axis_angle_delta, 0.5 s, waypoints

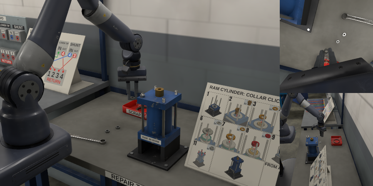R 501 -98 155, 0 0 -100, -62 79 0, 17. Base. Camera -528 -850 665, 77 53 -36, 57 -82 -2

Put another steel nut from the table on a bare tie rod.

position: -1.6 -6.8 9.6; rotation: 0.01 0.00 1.00 37.2; gripper: 1.2
base: 0.0 0.0 0.0
